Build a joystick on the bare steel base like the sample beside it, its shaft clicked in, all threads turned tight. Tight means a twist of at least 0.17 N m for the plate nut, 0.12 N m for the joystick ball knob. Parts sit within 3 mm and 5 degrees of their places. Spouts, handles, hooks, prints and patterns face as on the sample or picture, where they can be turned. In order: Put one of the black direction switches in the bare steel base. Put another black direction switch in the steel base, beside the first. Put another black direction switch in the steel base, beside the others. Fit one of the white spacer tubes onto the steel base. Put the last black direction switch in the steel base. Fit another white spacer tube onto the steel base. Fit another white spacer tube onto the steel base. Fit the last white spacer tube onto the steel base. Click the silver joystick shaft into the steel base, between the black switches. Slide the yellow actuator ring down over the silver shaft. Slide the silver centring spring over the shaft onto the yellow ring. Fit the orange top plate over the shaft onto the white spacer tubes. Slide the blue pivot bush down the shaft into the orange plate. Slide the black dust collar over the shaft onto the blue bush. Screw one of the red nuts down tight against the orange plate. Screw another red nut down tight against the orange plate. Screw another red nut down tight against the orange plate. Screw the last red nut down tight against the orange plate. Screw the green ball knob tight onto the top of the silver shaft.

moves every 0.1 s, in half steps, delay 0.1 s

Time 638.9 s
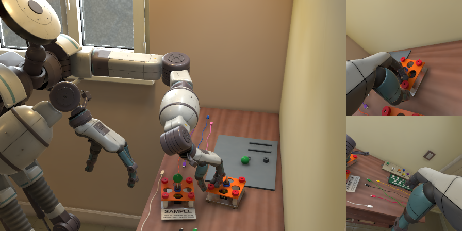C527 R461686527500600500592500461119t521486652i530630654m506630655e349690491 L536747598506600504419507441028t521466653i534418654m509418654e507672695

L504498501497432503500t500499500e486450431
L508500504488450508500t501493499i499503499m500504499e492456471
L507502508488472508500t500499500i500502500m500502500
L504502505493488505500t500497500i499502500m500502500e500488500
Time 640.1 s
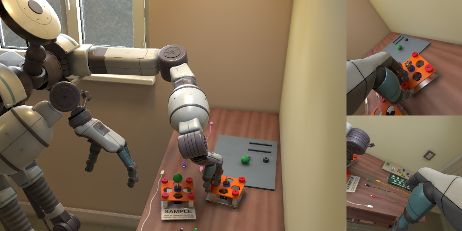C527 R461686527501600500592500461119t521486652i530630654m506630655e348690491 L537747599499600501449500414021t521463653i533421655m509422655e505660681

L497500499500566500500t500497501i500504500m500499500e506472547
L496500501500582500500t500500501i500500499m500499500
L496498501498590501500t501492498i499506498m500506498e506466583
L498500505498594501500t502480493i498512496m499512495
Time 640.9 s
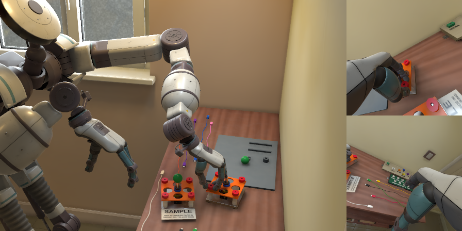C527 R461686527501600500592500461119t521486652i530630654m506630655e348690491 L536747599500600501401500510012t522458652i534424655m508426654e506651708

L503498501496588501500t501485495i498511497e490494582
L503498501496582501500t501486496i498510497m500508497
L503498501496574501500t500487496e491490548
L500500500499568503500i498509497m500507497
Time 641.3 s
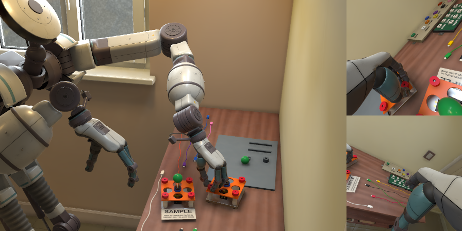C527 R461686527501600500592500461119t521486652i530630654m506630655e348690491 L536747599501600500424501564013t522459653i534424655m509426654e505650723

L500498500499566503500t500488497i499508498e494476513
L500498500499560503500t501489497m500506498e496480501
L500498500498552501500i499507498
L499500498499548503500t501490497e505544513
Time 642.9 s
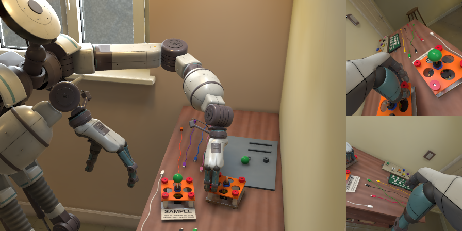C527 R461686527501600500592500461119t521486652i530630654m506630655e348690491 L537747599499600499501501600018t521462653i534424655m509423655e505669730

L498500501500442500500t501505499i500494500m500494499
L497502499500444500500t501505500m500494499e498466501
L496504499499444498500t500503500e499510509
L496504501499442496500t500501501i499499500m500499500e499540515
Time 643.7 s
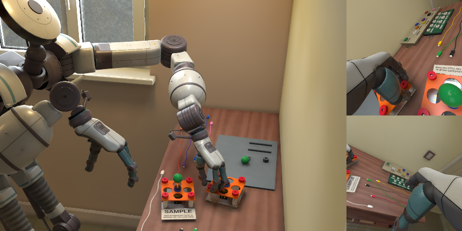C527 R461686527501600500592500461119t521486652i530630654m506630655e348690491 L536747600502600496426504567029t521467653i533417655m509417654e504666733

L497496497498418488500
L497498492501412491500e514512408
L497500492502406495500e512514390
L499498492503404497500e509498374
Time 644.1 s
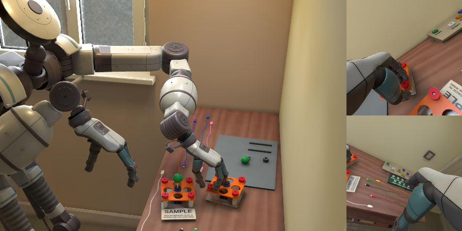C527 R461686527501600500592500461119t521486652i530630654m506630655e349690491 L536747599508600497402508516029t521467653i533417655m509417654e506670722

L500498494503404497500e503502376
L502496493503404497500i501501500e497502376
L502498495503404497500i500501500e491478376
L504498494504410499500e486452382
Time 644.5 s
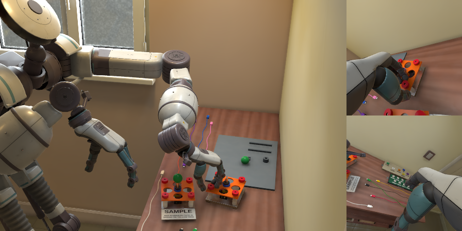C527 R461686527500600500592500461119t521486652i530630654m506630655e349690491 L536747599507600504413508452029t521467653i534417655m509417654e507671699

L507496495502418499500t500498500m500501501e483444398
L508498499495436504500m500500501e487452439
L510500503486454507500t501492498i500504499m500502499e493458475
L506500506487476507500t501487497i500507499m500505498e498472494
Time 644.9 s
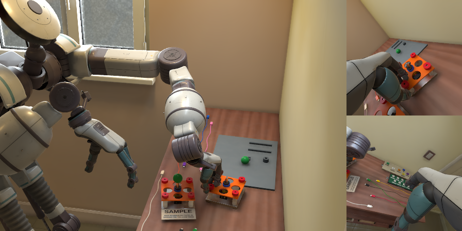C527 R461686527501600500592500461119t521486652i530630654m506630655e349690491 L536748598502600505447505415027t521465653i533418655m509418655e505663680

Lt501488497i500507499m500506498
Lt500494498i500503499m500503499
L502500499t500496499
Lt499498500i499501500m500498501
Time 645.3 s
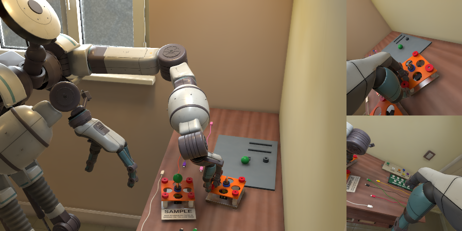C527 R461686527501600500592500461119t521486652i530630654m506630655e348690491 L537748598499600501453500412017t522459652i534422654m509422653e504659680

L501498502500506500500t500491498i499505499m499503500
L501496502499520498500t502478493i498511497m499509497
L498496501499540498500t504467486i498517494m499514494
L499496503500562500500e506470547
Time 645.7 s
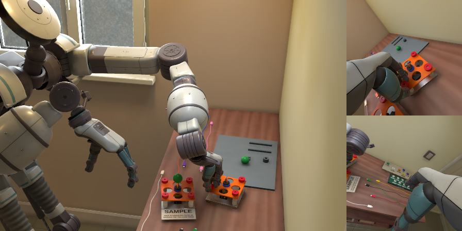C527 R461686527501600500592500461119t521486652i530630654m506630655e348690491 L537748598500600501445500416014t522458652i533423654m508424653e504659681

L499496503500578500500t504468487i497518494m500512495
L499496504498588501500t504470488i497517494e506464578
L499496504498594501500t504472489m500511496
L502496506498596501500t503474490i497515495m499510496e503474599
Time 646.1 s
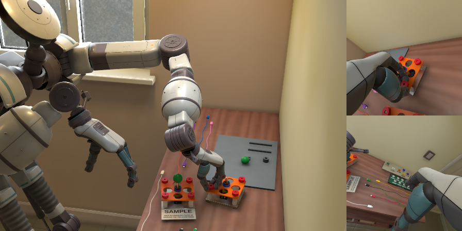C527 R461686527501600500592500461119t521486652i530630654m506630655e348690491 L536748599500600501410500457012t522456652i534423654m509425653e506653692

L502496506498596501500t503477491i497514495m499509496
L501496504498596501500t503479492i498513496m500507497e496488599
L503496503497594499500t503480493i498512496
L503496503497592499500t503481493m500506497e492496586
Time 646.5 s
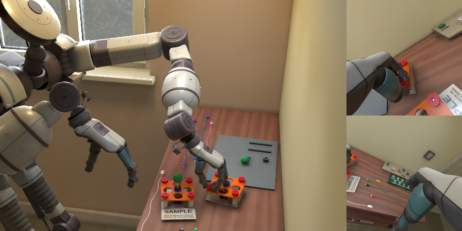C527 R461686527501600500592500461119t521486652i530630654m506630655e348690491 L536747599500600501402500521012t522457652i534423654m508425653e506649711

L503496501498584501500i498511497m500506498e491494571
L504496501498576501500t502482494e491488552
L504498501496570501500t502482494
L502498499497568503500t502481493e493478517
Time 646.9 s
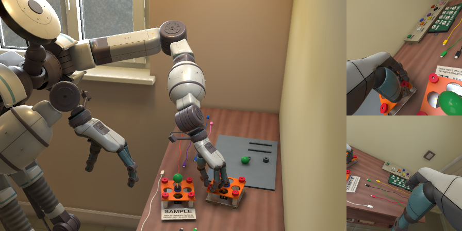C527 R461686527501600500592500461119t521486652i530630654m506630655e348690491 L536747600501600500429500570013t522457652i534423654m509424653e504648724

L502498499499564503500e494470502
L501496497498556501500t503483494
L501496497498550501500e505546520
L501498497498550501500e509594531
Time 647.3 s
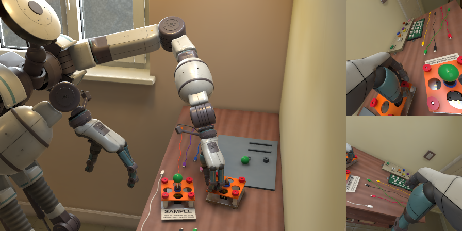C527 R461686527501600500592500461119t521486652i530630654m506630655e349690491 L537747600500600499463501593013t521458652i534424654m509425653e503644726

L499498498498552501500e507614532
L500498500500556500500i498509497m500505498
L500498500500562500500
L499498498500560500500
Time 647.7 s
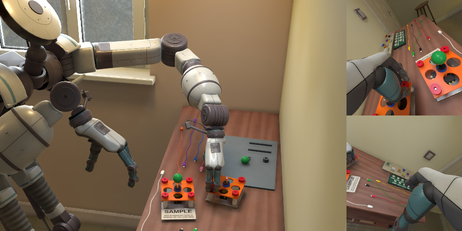C527 R461686527501600500592500461119t521486652i530630654m506630655e349690491 L537747599500600498499502600013t522457652i534423655m509424653e505663731

L497500499501550502500
L498500501501528502500t502490497i499506498m500503499
L496498499500498500500t500499500i500501500m500501500e500492500
L494498500502470499500t500501500i500499500m500499500e497468516
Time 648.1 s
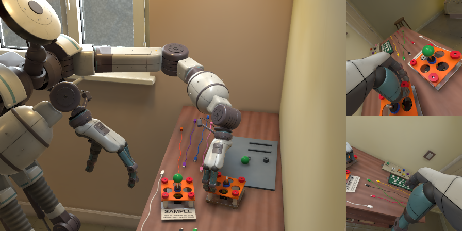C527 R461686527501600500592500461119t521486652i530630654m506630655e349690491 L538747599499600498527503596013t521458652i534423654m509424653e506673727

L494496500502450499500i500499500
L496498501500440500500t501500500i500498500m500499500
L498500501500440500500t501500500m500499500e496434512
L498500501500444500500t501503500i500496500m500497500
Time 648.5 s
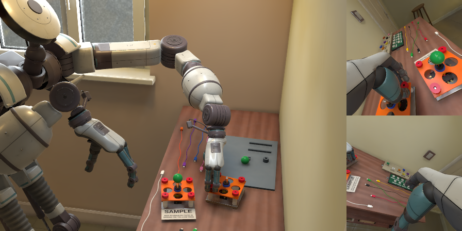C527 R461686527501600500592500461119t521486652i530630654m506630655e348690491 L537746599499600498493502600018t521460653i534422655m509422654e505665730

L497502499499446498500t501503499m500497499e497448497
L496504501499446498500t501503499m500497499e497492510
L494504502499446498500t500502500m500499500e499530515
L497502503497440497500t500502501
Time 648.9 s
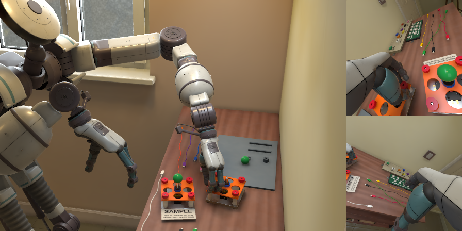C527 R461686527501600500592500461119t521486652i530630654m506630655e348690491 L536747599499600498457501590024t522463652i534418655m509418653e504656731

L499500503495436493500
L498498501495432491500m500502500
L497496497494426489500m500501500
L494498496496420489500
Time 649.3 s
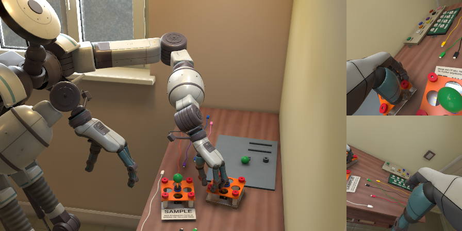C527 R461686527501600500592500461119t521486652i530630654m506630655e348690491 L536747600503600496422505563026t521465653i534418655m509419654e505663732

L496498495499414492500e514516419
L497500497502410495500
L498498494503406497500e511510386
L497500492504404499500e505502375
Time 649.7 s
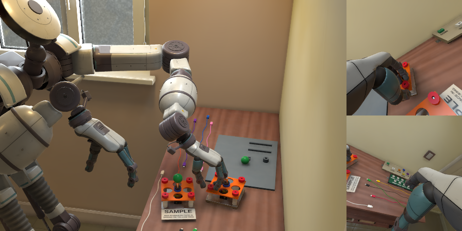C527 R461686527501600500592500461119t521486652i530630654m506630655e349690491 L536746599508600498401509508026t522465653i534418655m509419654e507667719

L500500494504404499500e499504377
L500498494506406498500e493502377
L501502496506408498500m500499500e488482381
L503500497504414499500t500501500i499500500e484456387
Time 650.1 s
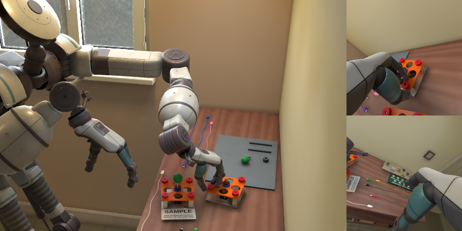C527 R461686527500600500592500461119t521486652i530630654m506630655e349690491 L536747599507600504417508445026t522465653i534418655m509419654e507669696

L506498500499426503500t500499500i499501500e484448417
L507500502491444510500t500495499i499503499m500502499e489454457
L506502504486466509500t500499500i500501500m500500501e496468489
L504502505491484505500t500498500i500501500m500501500
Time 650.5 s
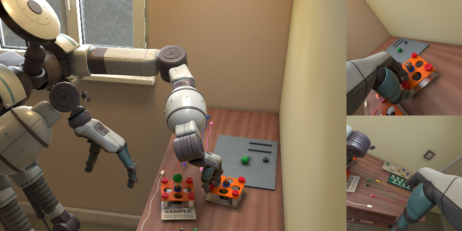C527 R461686527501600500592500461119t521486652i530630654m506630655e348690491 L537748598501600503450503413023t522463653i533420654m509419654e504661680

Lt500494499i500503500m500502500
Lt501488497i499506499m500506498
Lt500501500i500499500m500501500
L500500500500504500500i500498501
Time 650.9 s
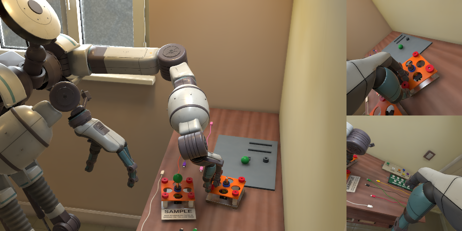C527 R461686527501600500592500461119t521486652i530630654m506630655e348690491 L537748598500600501453501411018t521461652i533422654m509422653e504659680

L500498500500514500500m500501502
L500498500500528500500m500503501
L498498501500550500500m500504500e504474537
L496500501500570500500t501493499i500505499m500503499
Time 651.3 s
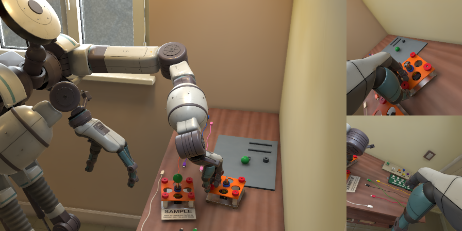C527 R461686527501600500592500461119t521486652i530630654m506630655e348690491 L537747598500600501442501418022t521464653i533420655m509423655e505658682

L496498501500584500500t502479494i499512496m500508496e506464572
L499500503498590501500t504466488i498519494m499514493
L499498504498594501500t503469488i497518494m499514493e504472596
L499498504498596501500t503471488
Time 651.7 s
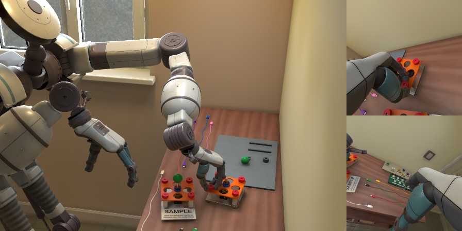C527 R461686527501600500592500461119t521486652i530630654m506630655e348690491 L536748599500600501407500464012t522457652i534423654m509426653e506652694

L501498504498596501500t502474490m500512495e498484598
L504498505498594501500t502477491i498515495m500511495
L503498503498590501500t501479492i498514495m500509496e493494589
L503498503496586501500t501482493i498512496m499508496e491494577
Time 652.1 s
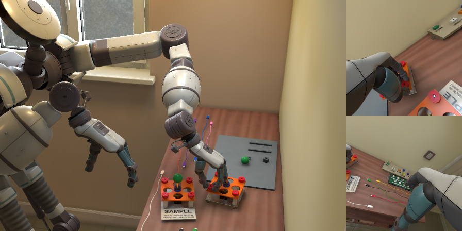C527 R461686527501600500592500461119t521486652i530630654m506630655e348690491 L536747599501600501404501529012t523457652i534423655m509426653e506649713

L503498501497580503500t500484495m499507497
L503498501499572503500t500486495i498511497
L503500501499568503500m500506497e494490525
L503500501499564503500i498510497e494472506
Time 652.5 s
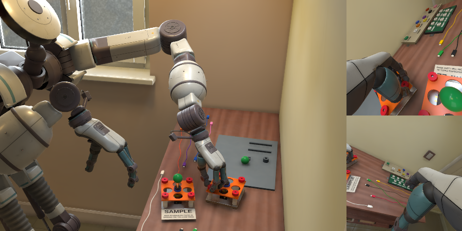C527 R461686527501600500592500461119t521486652i530630654m506630655e348690491 L536747599500600500433500575012t522457652i534423655m508426654e504647724

L502498499498558501500e496476499
L502498499498550501500e501516510
L501498497499548503500t501484495i498511496m500508497e507566525
L500500500499550503500e509604531
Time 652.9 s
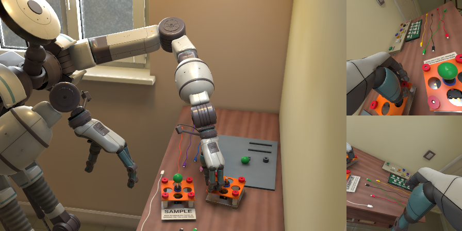C527 R461686527501600500592500461119t521486652i530630654m506630655e348690491 L537747599500600499467501594013t522457652i534423655m508426653e504645726

L500500500499552503500e506608523
L500500500498558501500t502482494
L500500500500562500500
L498500501500556500500
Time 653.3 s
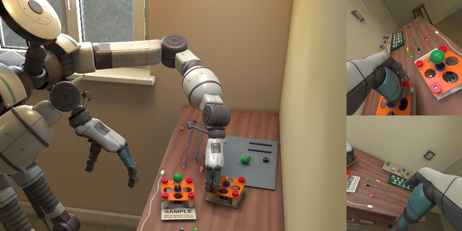C527 R461686527501600500592500461119t521486652i530630654m506630655e348690491 L537747599499600498504502600012t521458652i534424654m508426654e505665730

L498500501500544500500t501485495i499509497m500506497
L498500501500516500500t501494498i499504499m500503499e502506489
L496500501500486500500t501500500i500499500m500499500
L496498501502460499500t500501500
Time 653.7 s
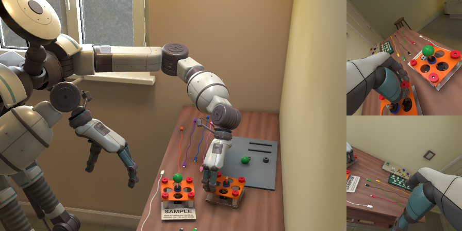C527 R461686527500600500592500461119t521486652i530630654m506630655e348690491 L538747599499600498526503597013t521458652i534423654m508425654e506672727

L496498501502444499500i500499500m500499500
L496498499500440500500t501501500i500499500e495432517
L498500501500442500500t501502500i500497500m500499500
L498500501500444500500t501503500i500496500m500497499
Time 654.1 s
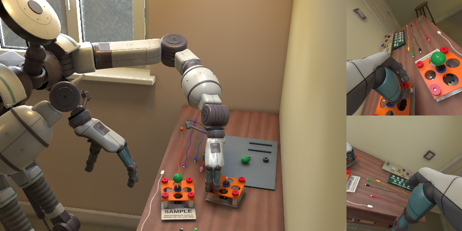C527 R461686527501600500592500461119t521486652i530630654m506630655e348690491 L537747599499600498490502599018t521461652i534422654m508422654e505664730

L496502501499446498500e497466499
L496504501499446498500i500499500e499510509
L497504503499442496500e500540517
L499502503496438495500
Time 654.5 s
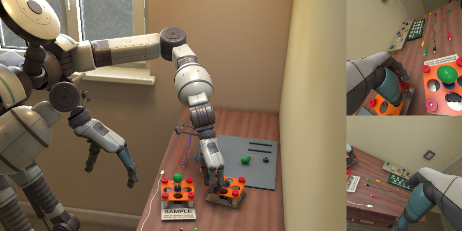C527 R461686527501600500592500461119t521486652i530630654m506630655e348690491 L536747599499600499454501589024t521463652i534418654m508419654e504657731

L498498501493434492500
L497496499492430490500m500502500
L497494497494424489500e509518459
L494496496497418491500i499501500
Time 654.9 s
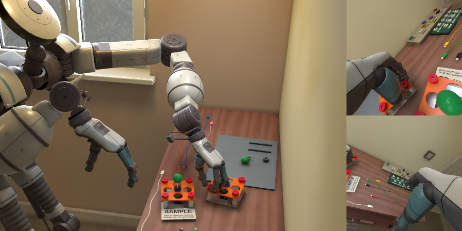C527 R461686527501600500592500461119t521486652i530630654m506630655e348690491 L536747600504600495419506559024t522463652i534418655m508420654e505664731

L495496493499412492500e514510406
L495500493502406495500e512512390
L499498492503404497500e508504378
L500500494503404497500i500502499e503502376
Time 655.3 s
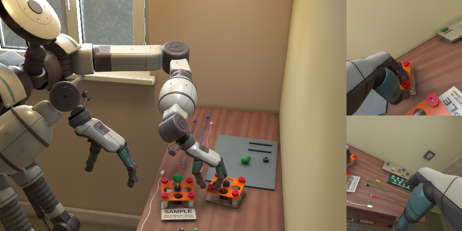C527 R461686527500600500592500461119t521486652i530630654m506630655e348690491 L536747599508600499400508501024t522463652i534418655m508421654e507667716

L502498493505404496500
L502498493505404496500i500502499e491494378
L504498492503410497500e486466380
L507494495503416497500t500502501i499500500m501499501e481444392
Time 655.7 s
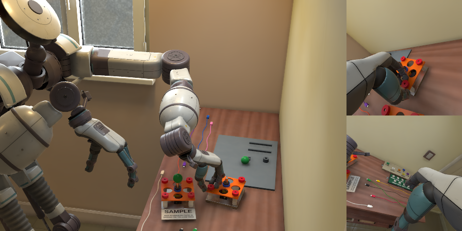C527 R461686527500600500592500461119t521486652i530630654m506630655e349690491 L536747598506600505420508440023t522463652i534418654m508421654e507669693

L506498500495434504500t500501500e486450429
L508500504487452507500t500495499i500502500m501502500e492458471
L508500506487474505500t501489497i500505499m500505498
Lt501488497i500506499m500506498
